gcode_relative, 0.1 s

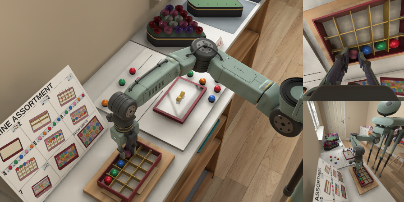R 681 297 68, 0 0 -100, 27 96 0, 26. Base. Camera 221 900 1183, 34 -57 -75, -86 -51 0

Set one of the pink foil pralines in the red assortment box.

G91 G1 X0.0 Y0.0 Z0.0 A0.0 B0.0 C0.0 S41.0
